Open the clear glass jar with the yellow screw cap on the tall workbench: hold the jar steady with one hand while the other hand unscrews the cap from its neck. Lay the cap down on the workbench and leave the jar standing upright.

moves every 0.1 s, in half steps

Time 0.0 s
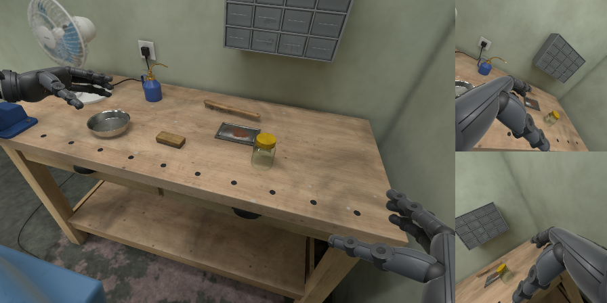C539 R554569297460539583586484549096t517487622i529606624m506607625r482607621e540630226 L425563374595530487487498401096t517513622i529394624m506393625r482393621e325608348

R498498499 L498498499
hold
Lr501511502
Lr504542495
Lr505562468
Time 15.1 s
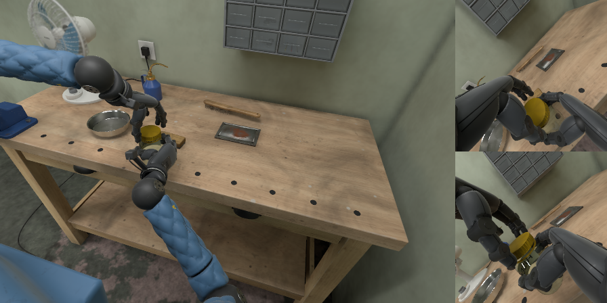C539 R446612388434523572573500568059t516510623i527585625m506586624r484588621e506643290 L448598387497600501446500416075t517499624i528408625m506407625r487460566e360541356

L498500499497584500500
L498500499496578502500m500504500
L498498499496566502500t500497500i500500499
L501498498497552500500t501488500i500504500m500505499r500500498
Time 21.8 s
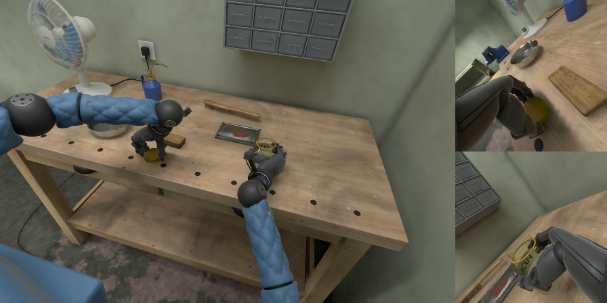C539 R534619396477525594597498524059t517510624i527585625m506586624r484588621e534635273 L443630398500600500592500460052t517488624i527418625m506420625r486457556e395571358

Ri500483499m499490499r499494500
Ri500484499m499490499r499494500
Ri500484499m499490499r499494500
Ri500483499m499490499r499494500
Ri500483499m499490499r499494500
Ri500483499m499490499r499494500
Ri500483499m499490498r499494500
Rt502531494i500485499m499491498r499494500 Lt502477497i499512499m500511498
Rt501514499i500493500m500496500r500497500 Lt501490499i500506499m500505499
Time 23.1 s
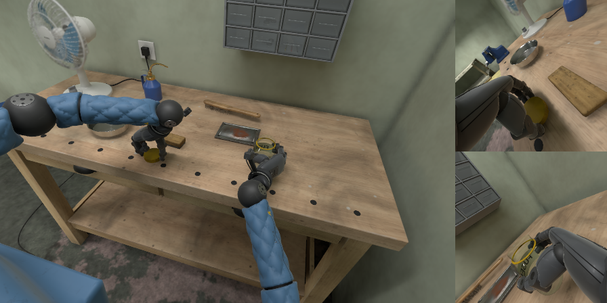C539 R534619396477525594597498524064t517507623i527587625m506588625r484590621e534635273 L443630398500600500592500460057t517491624i527416625m506417625r486457556e395571358

Rt500498500i500504500m500504500r500504500 Lt500503500i500496500m500496500
Rt500490500i501510500m500509500r499509500 Lt500508500i501493500m500492500r500502504
Rt500491500m500507500r499507500 Lt500506500i500495500m500494500r500503506
Rt500495500i500504500m500503500r500503500 Lt500503500i500498500r500502507
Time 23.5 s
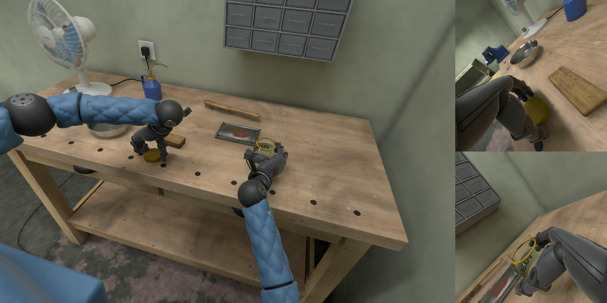C539 R534619396477525594597498524082t517498624i528596625m506596625r483599621e534635273 L443630398500600500592500460070t517497624i528410625m506410625r487460561e395571358

Rt500498500i500501500m500501500 Lt500501500m500498500r500501506
R500498490t500493500i501506500m500506500r500505500 L497488498t500503500i500497500m500497500r500500504
R502498478t500489498i501507499m500511500r499509500 L497474498t500501500i500499500m500499500
R508496458i501507498 L496450495503502500500t500505500i501494500m500494500r500500501
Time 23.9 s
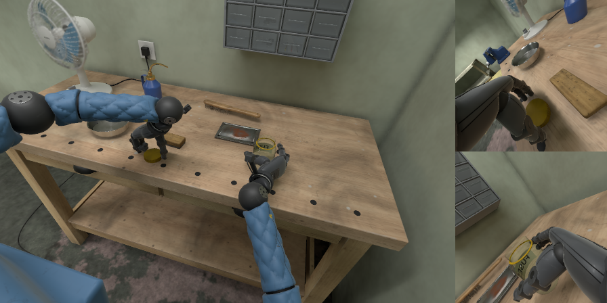C539 R535619393477525594597498524096t516489622i529603624m506604625r482605621e535635271 L443627398500600500592500460074t517499624i528408625m506408625r487460566e394569358

R512492439 L493428492504506498500t500510500i501490500m500489500r500500501e492442497
R515484425500500500500 L491416488505514496500i501491500e476416492
R516478421 L488418486509522495500e467410490
R516470427i500501500 L483430482512526494500e455424490
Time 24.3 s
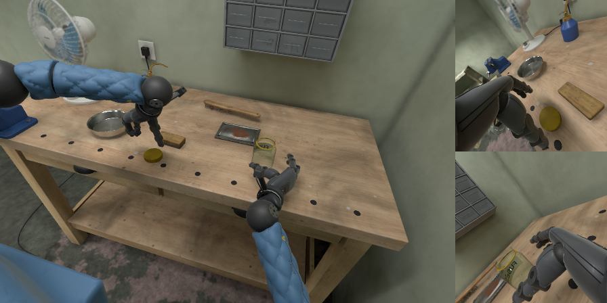C539 R539616377477525594597498524096t516487622i529606623m506607625r482607621e541633257 L441609396504600506586500448094t516509623i529398625m506398625r487460567e389552357

R513462434 L482440478512526494500
R508466451 L483456479509520495500
R505472468e520474478 L486466482505512496500
R501484486 L490480487
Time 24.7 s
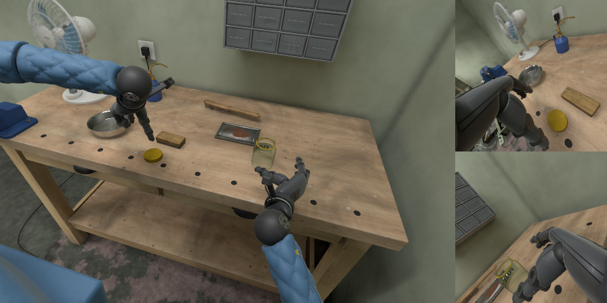C539 R541610367477525594597498524096t516487622i529606623m506607625r482607621e547626247 L439601392508599512578501437095t516509623i529398625m506398625r487460567e379543356

R499492494
R498496499
hold
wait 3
R493496499 L496498499
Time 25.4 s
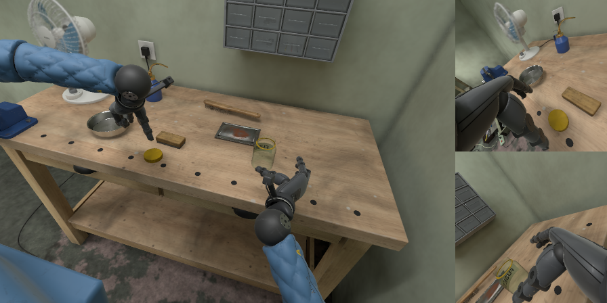C539 R541610367477525594597498524096t516487622i529606623m506607625r482607621e548626246 L438600392508599511578501437095t516509623i529398625m506398625r487460567e378542355

hold
hold
hold
hold
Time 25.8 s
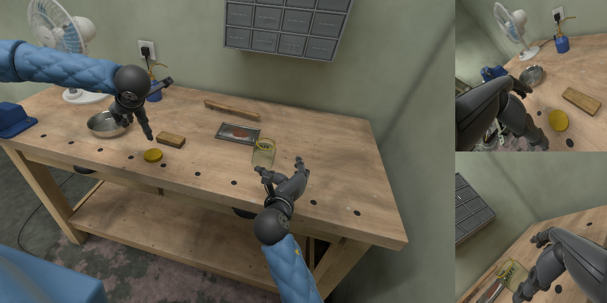C539 R541610367477525594597498524096t516487622i529606623m506607625r482607621e548626247 L438600392508599511578501438095t516509623i529398625m506398625r487460567e378542355

hold
hold
hold
hold
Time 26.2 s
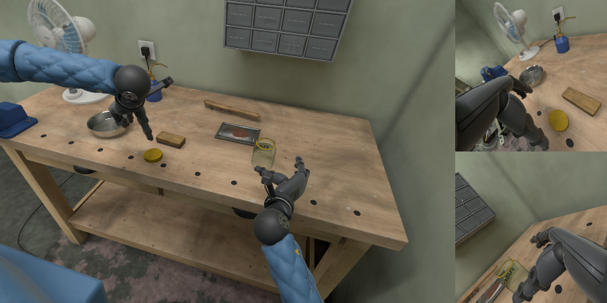C539 R541610367477525594597498524096t516487622i529606623m506607625r482607621e548626247 L438600392508599511578501438095t516509623i529398625m506398625r487460567e378542355

hold
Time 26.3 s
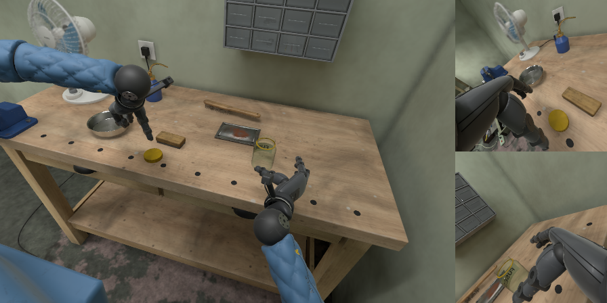C539 R541610367477525594597498524096t516487622i529606623m506607625r482607621e548626247 L438600392508599511578501438095t516509623i529398625m506398625r487460567e378542355

hold
hold
hold
hold
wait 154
done
